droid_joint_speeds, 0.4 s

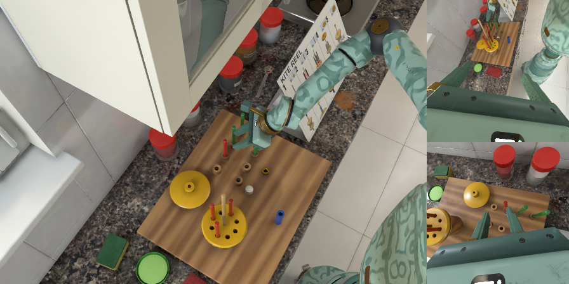R joints 86 69 -116 110 48 -45 -100, 490 -364 221, 62 3 -79, 5 -100 0, 36. L joints 71 70 -47 105 -84 100 -109, 402 260 511, 7 -74 -67, -88 27 -39, 110. Torso joints 529. Camera 441 228 1325, 10 -46 -88, -99 -14 -3

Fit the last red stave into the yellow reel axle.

[0.08, -0.03, -0.19, -0.19, -0.03, 0.24, -0.08, 0.67, 0.00, 0.00, 0.00, 0.00, 0.00, 0.00, 0.00, 0.00, -0.002]
